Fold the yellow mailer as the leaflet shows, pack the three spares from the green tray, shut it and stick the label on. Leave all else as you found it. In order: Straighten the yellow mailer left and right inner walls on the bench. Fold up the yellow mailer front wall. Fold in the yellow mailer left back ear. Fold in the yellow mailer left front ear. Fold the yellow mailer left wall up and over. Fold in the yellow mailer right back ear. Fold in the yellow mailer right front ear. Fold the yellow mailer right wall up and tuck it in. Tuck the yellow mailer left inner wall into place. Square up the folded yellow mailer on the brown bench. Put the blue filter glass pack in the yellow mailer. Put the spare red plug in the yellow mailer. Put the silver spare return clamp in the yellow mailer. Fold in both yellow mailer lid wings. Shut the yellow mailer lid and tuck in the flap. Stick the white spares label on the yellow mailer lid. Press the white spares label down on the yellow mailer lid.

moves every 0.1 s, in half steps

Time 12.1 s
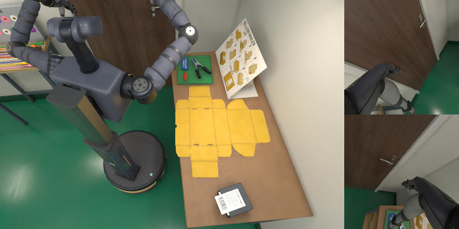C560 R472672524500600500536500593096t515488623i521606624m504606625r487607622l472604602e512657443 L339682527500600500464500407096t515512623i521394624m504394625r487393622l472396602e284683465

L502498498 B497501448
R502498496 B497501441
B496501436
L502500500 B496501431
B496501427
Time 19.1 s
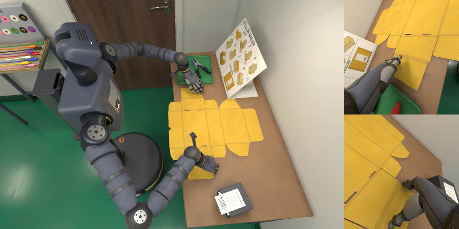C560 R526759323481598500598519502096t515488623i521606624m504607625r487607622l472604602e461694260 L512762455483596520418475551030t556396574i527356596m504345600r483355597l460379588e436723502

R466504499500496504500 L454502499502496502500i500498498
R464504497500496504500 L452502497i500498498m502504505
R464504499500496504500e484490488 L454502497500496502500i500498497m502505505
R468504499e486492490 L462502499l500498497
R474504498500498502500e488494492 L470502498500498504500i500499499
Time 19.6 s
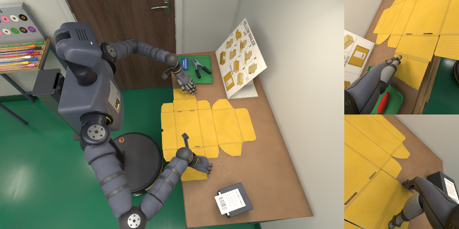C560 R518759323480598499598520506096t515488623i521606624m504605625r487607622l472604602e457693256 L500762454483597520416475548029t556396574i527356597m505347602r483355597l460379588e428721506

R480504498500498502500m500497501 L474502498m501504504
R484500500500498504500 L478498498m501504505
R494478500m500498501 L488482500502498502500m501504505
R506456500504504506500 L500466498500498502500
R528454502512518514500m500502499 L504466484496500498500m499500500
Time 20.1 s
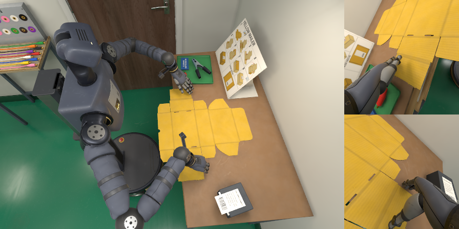C560 R516755322479598500598521506096t515488623i521606624m504603626r487607622l472604602e455691255 L496758453482596520416474547028t556396574i527354594m506351606r483355597l461380588e426719508

R544468501522530522500m500503499 L499480466494504492500m499497496
R554482503528538526500 L493498444490504486500m499496496
R556490503532542529500 L487514426486504484500
R556490505534544529500m500501500 L485520418484506482500m500499499
R556490503532544529500 L485522416484506480500
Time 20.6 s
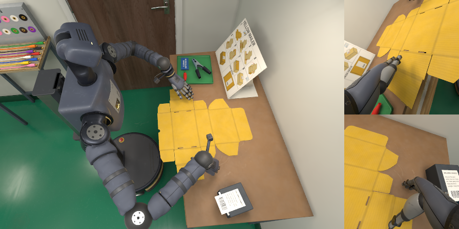C560 R529749325462585536587546482096t515488623i521606624m504606625r487607622l472604602e463692260 L494758437494599510415490552030t556396574i527354594m504347602r483355597l461380588e425725504

R556494503532544529500 L483524416482506478500
R556494503532544529500 L483524416482506478500
R554494503532544529500e528508526 L483524416484504480500
R552494505532544529500 L485524416484504480500
R552494505532544529500 L485524416482506480500
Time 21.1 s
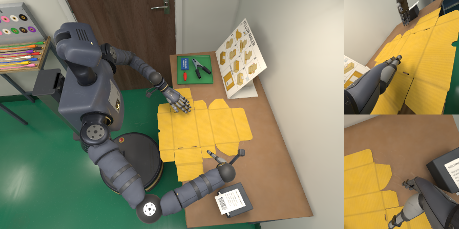C560 R544746327464557574559575470096t515488623i521606624m504606625r487607622l472604602e471695267 L491764414514599494418515556030t556396574i527354594m504347602r483355597l461380588e419738494

R550496505532544529500 L483526416482506478500
R550494507532546529500 L483526416484506478500
R550494507532546529500 L483524416484506480500
R550494507532544527500 L485524416484506480500
R546496507530540526500 L487524422484504480500
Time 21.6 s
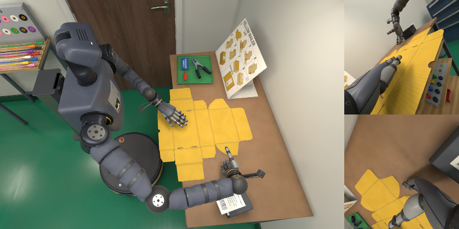C560 R559743330490523597523595480096t515488623i521606624m504606625r487607622l472604602e478701276 L487771390531592477427539556030t556396574i527354594m504347602r483355597l461380588e409750479

R528496506518526518500 L491516452490502488500
R508498502506510506500 L496506484496502496500
L498500500
hold
R500500500
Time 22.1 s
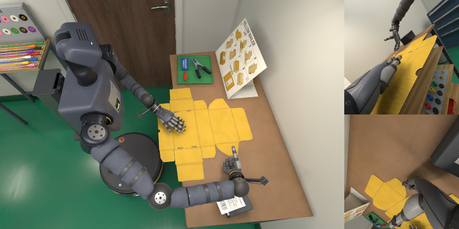C560 R563742331500514599514598486096t515488623i521606624m504606625r487607622l472604602e479702278 L486773384536589472430545555030t556396574i527354594m504347602r483355597l461380588e405753475

hold
R502500498 L506514496498500496500
R504500496 L512540486492498490500
R506500494 L514548484490498484500
R504502492 L512534490496500480500
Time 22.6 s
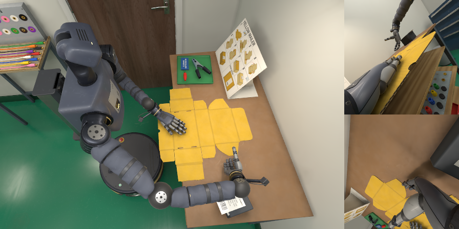C560 R563742330500514599514598486096t515488623i521606624m504606625r487607622l472604602e479702278 L488778382540586469432550553030t556396574i527354594m504347602r483355597l461380588e401754471

R502504494 L510516498500500476500
R502510498 L510514500502500476500l499498497
R502512500 L512512500502500474500
R502512500 L512512502502500474500l500498497
R498508520 L510512502502500480500
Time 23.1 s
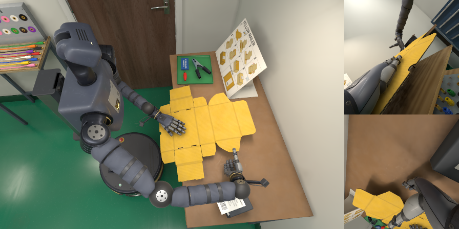C560 R564745329500514599514598486096t515488623i521606624m504606625r487607622l472604602e480703280 L492781381561573468447567553030t555396574i527354594m504347602r483355597l460378586e392756463

R497502556 Ll500499497
R495496584e506500508 L502506500502500498500t500501501l500499497
R494496594 Ll500499497
R493496572500498498500 L498506500500500506500l500499497
R495500534500498494500 L494504500500498512500l500502500
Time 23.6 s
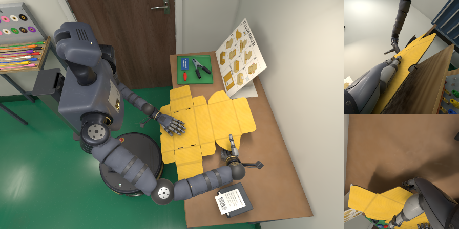C560 R562744348499514599515598486096t515488623i521606624m504606625r487607622l472604602e481704282 L492781381563571468449568553030t554396575i527354594m504347602r483355597l460377585e391756462

R496502506500498490500 L492502500500498518500t500499500l500499496
R496504498500498488500 L492502498500498520500t501500500
R498502498500498488500 L492502498498500520500t501500500l500499496
R498502500500498490500 L492500500498500520500t501501500l500501501
R496502500500496490500 L494500500500498522500r500502502l500501503
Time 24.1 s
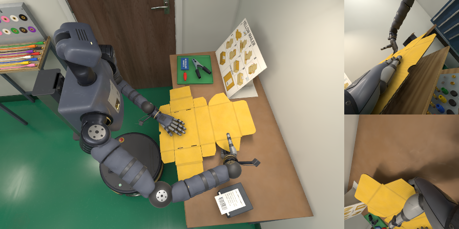C560 R561745349499515599525596486096t515488623i521606624m504606625r487607622l472604602e479705280 L490781381551580468439560551031t556396575i527354594m504346601r482353595l460376581e396755467

R496500500500496488500 L492500500500498522500r500503503
R496500500498498488500 L492502500500500522500t500500499m500502502
R496502500498498488500 L492504500500500522500t502500500r499503504
R498504500500498488500 L490504500500498522500t498499500m500502503
R498502500500498490500 L490506498498498524500t499499500e528496514
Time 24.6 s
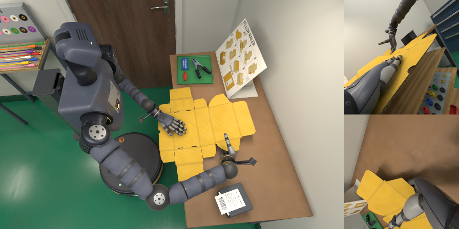C560 R560745349498516599535593486096t515488623i521606624m504606625r487607622l472604602e476706277 L487780380539586467430551550032t557397574i527354594m505345600r483353595l460375582e400755470

R498500500500498492500 L492508500500500520500m499503504r499505505l500502503e528496514
L496508502502500514500m500502502l500502504
Ri500499501 Lr500506507
Lt501501500r500505506l501505506
Lm499504504l500504505
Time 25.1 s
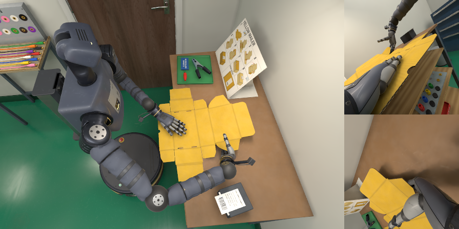C560 R560746349497515599539591487096t515488623i521605624m504606625r487607622l472604602e475707277 L486779380533588467426546549031t556396574i527354594m505345600r482353595l460375582e403754471

Lt500500501m499505505r500506507
R492484500498498490500 Lr500507508l500504505
R474454498498494474500
R456436497497492462500 Lm500504505
R446438495497490458500e445476441 Lm500505505
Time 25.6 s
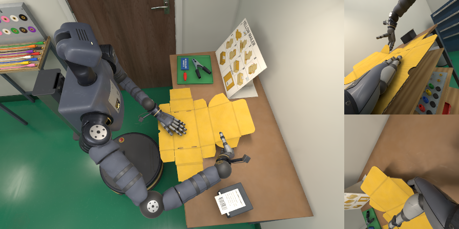C560 R555738349497517598554583487096t515488623i521605624m504606625r487607622l472604602e470705269 L486779380533588466426547549031t556396575i527354594m504346601r482354596l460376584e403754471

R442448497497490456500i500501500e443476445 Lm500504505r499507508
R440456497499490458500e441480451
R436462495499488458500 Ll501504505
R432468493499488456500
R428478493499488458500i501497501 Lm499504504l501505505
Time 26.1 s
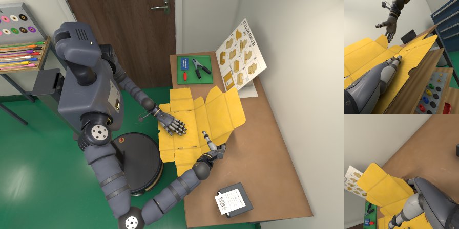C560 R537726347495521598584554493096t515488623i521608623m504607625r487607622l472604602e453699256 L486779380534588466427547549031t556396575i527354594m505347602r482354597l460376584e403754471

R426484493499488458500 Lr500507507
R428490493499488460500i501496502m500498500 Lr500507507
R430496495499488462500 L496516502l501505505
R436502495497488466500 Lr499506506
R446506497498490472500i500497501m501498500 Lm499502503
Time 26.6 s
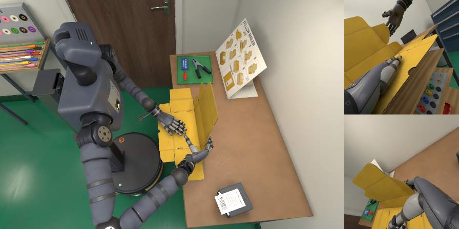C560 R518724345493524597598521501096t515488623i521605624m504606625r487607622l472604602e436694249 L486779380534588466427547549030t556396575i527354594m504348603r482355598l460377585e403754471

R456508499498492478500m501500500e466494491
R458510499498494482500e466498493 Lm500502502
R458512499498494482500m500501500e464506495 Lm500503503
R456516499498492482500e460520499
R456520497498492482500i501500500e452534503 Lm500502502
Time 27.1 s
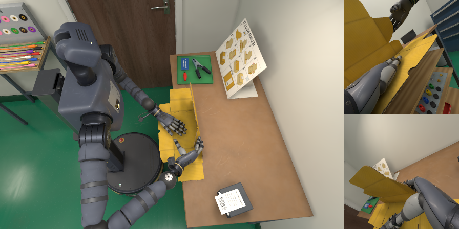C560 R507727344493528596600503506096t515488623i521604625m504607625r487607622l472604602e427695247 L486779380534588466427547549031t556396575i527354594m504347603r482355597l460377585e403754471

R454522495496492482500i500501500e442544507 Ll501505506
R448528495496494482500e430548511
R436536493494494484500i500502499e416550517
R432546493492494486500m499499500e408552525 Lr500507506
R436554493490496488500r500498501e413552533 Ll501505505
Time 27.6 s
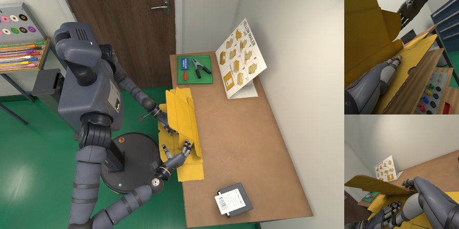C560 R491735342493534594598487512096t515488623i521605624m504607625r488609621l472604602e406707251 L486779380534588467427547549031t556396575i527354594m504347602r482355597l460377585e403754471

R454542497494496492500r500497501
R480520500 Lr500506506
R498506500r500496501 Lm499502502r499505506l501506506
Rr500495501
hold
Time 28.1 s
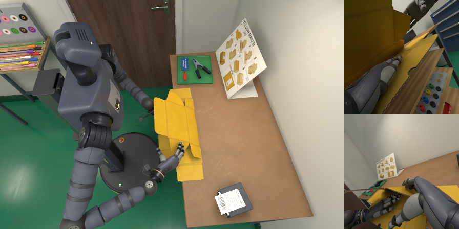C560 R485741341493537593598483514096t515488623i521606624m504607625r488608621l472604602e398712255 L486779380534588467427547549030t556396575i527354594m504347602r482355597l460377585e403754471

Lr500507507
R518486504502502504500r499496501 Lm499501501
R544462505504504508500
R562452507506504514500 Lr499507507
R572454509508504520500
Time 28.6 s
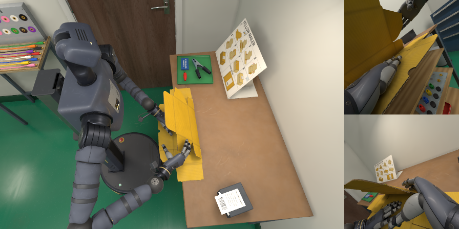C560 R495733343493533594599490511096t515488623i521606624m504607625r487605622l472604602e408708251 L486779380534588467427547549030t556396575i527354594m504347602r482356598l460377585e403754471

R574460507508506522500r500499501e586460481
R572466503506508524500r500500501e578462489
R570474497506510528500e570464495 Lr499507508l500506506
R572480491506510530500e560474499
R566484487504510528500e548486503 Lr499506507
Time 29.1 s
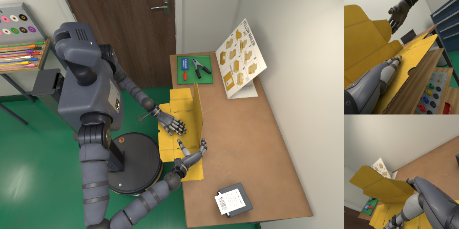C560 R514725342492525596599515504096t515488623i521606624m504607625r487605623l472604602e428699248 L486779380534588467427547550030t556396575i527354594m504347602r482355598l460377585e403754471

R542490491502506518500r500501499 Lm500501501
Lr499506506l501506507
Lr500507507
R500500500 Lm500501502r500506506l501506506
R502500494 L498516502l501505506
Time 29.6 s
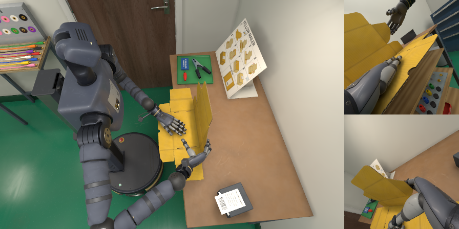C560 R517724341493524597598520503096t515488623i521606624m504607625r487606622l472604602e432698249 L486779380534588467427547549031t556396575i527354594m504347602r483355598l460377585e403754471

R501500464500500502500i499500500 L498506502502500510500m500501501
R501500432498502504500e474458486 L498496502502502508500m500500501r499506506
R497500428496496500500e476460488 L496490502504502506500
R491498450488482492500e484492496 L488484500502502502500m500499499r499504504l501504504
R484498476480472484500e496520504 L476484498500504498500r500502502
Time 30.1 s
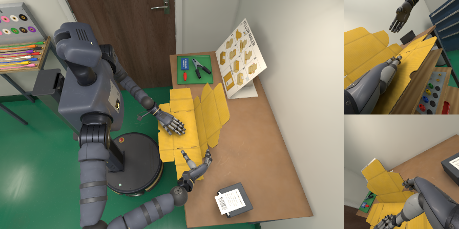C560 R516724328488529595598519507096t515488623i521606624m504607625r487606622l472604602e427692247 L485776380532589468427545551030t556396575i527354594m504347603r482360603l461382591e404754472

R480500500472464476500 L462488495496508492500r500497497l500499498
R476502516468458473500 L446496491492510488500r501495495l499497496
R474502522468456473500 L432504487488510486500r501495495l499496495
R474502522468456475500 L426508485488510484500l499496495
R474502522468456473500 L426510485488510482500
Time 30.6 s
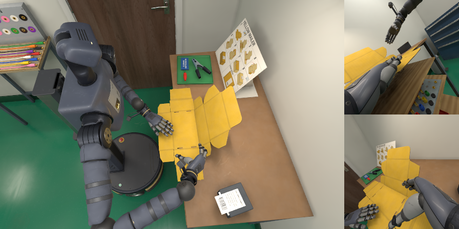C560 R508726330464562570590502544096t515488623i521606624m504607625r487606622l472604602e432698249 L468775377540581457439559553031t556396575i527354594m504347602r483355598l460378586e389751475

R476504524470456472500 L426512485488512482500
R480508526472456472500 L426510485486512482500
R484514530472456470500 L428512485488512482500
R489520534475456468500 L430514485488510484500
R495526538477454468500 L438520487488510486500
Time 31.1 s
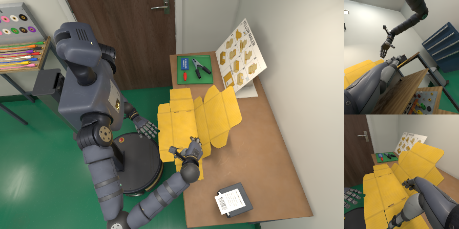C560 R504731337464586535563496577096t515488623i521606624m504607625r487606622l472604602e443707254 L449778372547568444455574550031t556396575i527354594m504347602r483355598l460377585e368744471

R501530540481454468500 L452534489492508488500
R507536544483454468500 L470546492494504492500
R513542546485452468500 L488556498
R517546548487452468500 L504558500
R519548550489452466500 L520548502500502500500
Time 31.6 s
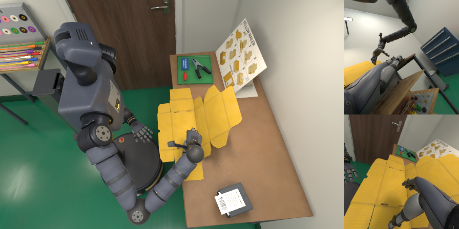C560 R507742348482598509522495598096t515488623i521606624m504607625r487606622l472604602e457717266 L444791371549563440460578549031t556396575i527354594m504347602r483355598l460377585e364744464

R517552548489454468500 L532532501
R515556540492458472500 L542514503
R510562530494468478500 L548504503
R506568514 L552498503
R502564504 L554498503
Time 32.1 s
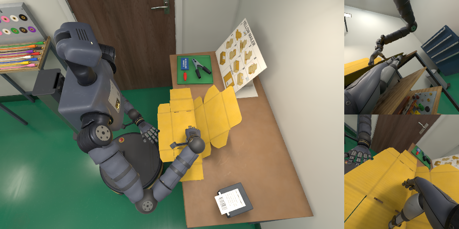C560 R511759356500600500493500600096t515488623i521606624m504607625r487606622l472604602e463724276 L457794372549563439461578549031t556396575i527354594m504347602r483355598l460377585e374750465

R498548500500500500500 L554498503
R500528498 L546498505
R498518498m500500501 L524498504
hold
Rm500500502
hold
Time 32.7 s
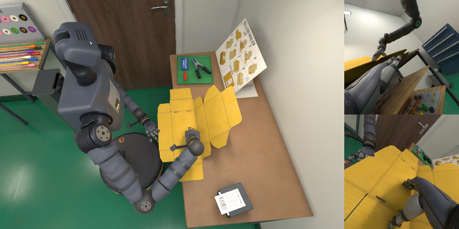C560 R511762356501600502493498600096t515487623i521606624m504606624r487606622l472604602e461726276 L464794372549563439461578549031t556396575i527354594m504347602r483355598l460377585e382752466

L500490500
L498470498502500504500
Rm500501502 L494454496504500508500
Rt501501500 L492448492506500508500
L492446490508500510500
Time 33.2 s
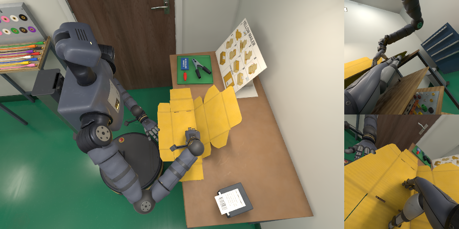C560 R511762356501600503493497600096t515487623i521606624m504606625r487606622l472604602e461726276 L462784371545568442456573552029t556396575i527354594m504349605r482357600l460377585e382751471

L500442492508500510500m501498498
Rt500502501 L508440494508500512500r500499498
L518440496510502514500r500498497
Rt501503501 L528442498512502514500m501497497r500496496
Rm500502501 L538448499514500516500m500497496r500493493e604498526
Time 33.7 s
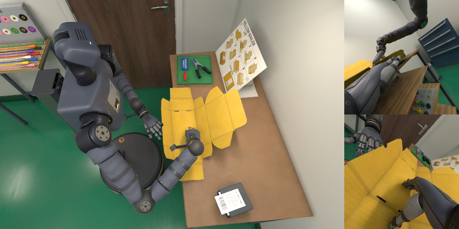C560 R511761356501600503494497600096t514486622i521606624m504605625r487606622l472604602e461726276 L464770370535579449447561559031t556396575i527354594m505347603r484359602l461381588e396749480

Rt502503501 L546456499516500518500m500499498r499493493l499496497
Rm500503501 L554466503516500520500r498494492l499495496
Rt502503501 L560478507516500522500m500501500r497494492l498495495
Rm502501501 L560496509516500522500m500501500r499498497l497496494
L552506509514498520500m500501500r500499499l496497495
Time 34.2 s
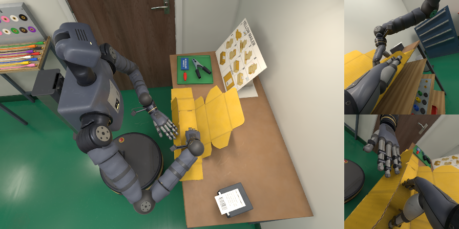C560 R511762356501600503494497600096t515489623i521606624m503608625r487606622l472604602e461726276 L476765372520590462437541566028t556396575i527354594m505352608r482352594l462376585e423747481

Rt501501500 L532508505508498512500m500496494r500501502l496498497
Rm502500501 Lr500502502l495499498
hold
Rm503499501 L498502502498500498500r500501501l496500499
L476498498492500488500r500503502l497500498
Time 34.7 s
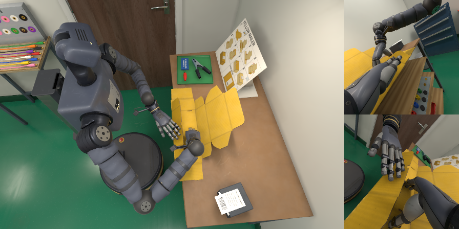C560 R511762356501600503494497600096t516489623i521606624m504608625r487606622l472604602e461726276 L477765372519591463437541567029t556396575i527354594m505350606r483354596l459375582e427747481

Rt500502500 L454500495486500480500r500502502
Rt500503500 L446510493484502480500m500501500r500501501l499502501
Rm502498501 L448524493484502482500m500497496l499501501
L452536495486500484500l500501502
L460534499490500488500l501501502
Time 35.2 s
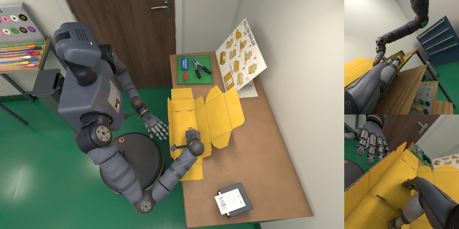C560 R511762356501600502494498600096t516489622i521606624m504608625r487606622l472604602e461726276 L463769370534580451447560560029t556396575i527354594m505350607r483356598l458376582e403749481

Rt500503501 L478518500l502502503
Rm503497502 L494506500
Rt500503501 L502502500500500500500
Rm503497502
hold
Rt499503500m502496501
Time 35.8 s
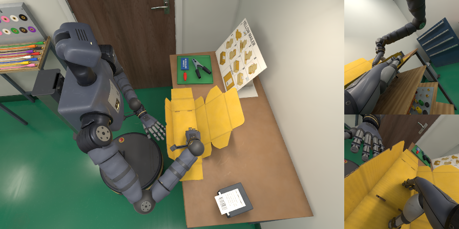C560 R511762356501600503494497600096t516489622i521606624m504608625r487606622l472604602e461726276 L461771370535579450448561560029t556396575i527354594m505350606r483356598l460377585e397749481

hold
hold
Rt499503501
hold
Rm503495502
hold
hold
Rt499503500
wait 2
Rt499504501
Rm503494502
hold
L502500500
Rt498504501
hold
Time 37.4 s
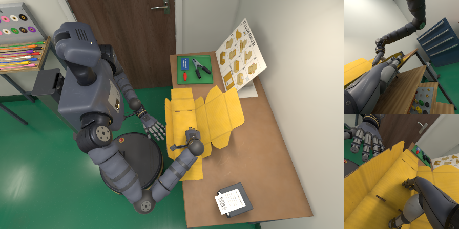C560 R511762356501600502494498600096t515490623i521606624m504607625r487606622l472604602e461726276 L462771370535579450448561560029t556396575i527354594m505350606r483356598l460377585e397749481

Rt498503501
hold
Rm503494502
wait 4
Rm503494502
hold
hold
hold
R496518498 L502498500
Rt499503500e500494502 L502492500e500492502
Re498488502 L502486500e500484500
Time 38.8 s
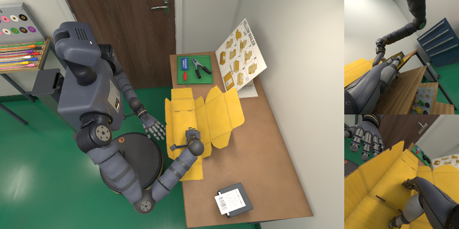C560 R511762356501600503495497600096t515490623i521606624m504607625r487606622l472604602e461726276 L462769370535579450448561560029t556396575i527354594m505350606r483356598l460377585e397748481

R496520496e496486504 L502482500e500478500
Rt499502500m502493502e496486506 L502478500e500474500
Re494482508 L500472500e500470500
Rt499503501e494480508 L502466500l501500501e500466500
Re492476508 L502462500e500462500
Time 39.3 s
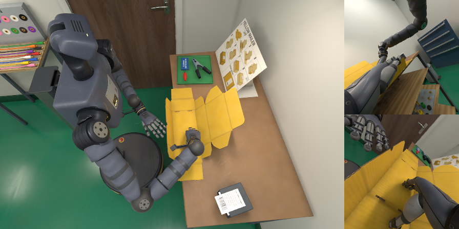C560 R512762356501600503494497600096t515490623i521606624m504607625r487606622l472604602e459720277 L462761370535579450448561560029t556396575i527354594m505350606r483356598l460377585e397741481

Re492474510 L502460500l500499500e500458500
Re492474510 L502460500e498458500
Rt499502500e494474512 L502460500e500458500
Re494474512 L502460500l500499499e500458500
Re494474512 L502460500l500499498e500458500
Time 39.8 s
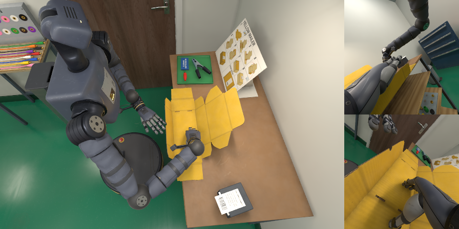C560 R512762356501600503494497600096t516490623i521606624m504606625r487606622l472604602e457712279 L462751370535579450448561560029t556396575i527354594m505350606r483356598l460377585e397730481

Rt499503501e494474512 L502462500e498460500
Re496476512 L502464500e498462500
Re496478512 L502466500l500499499e500466500
R494518496t499503500m501494502e496482512 L502470500e500470500
Re498486510 L502476500e500476500
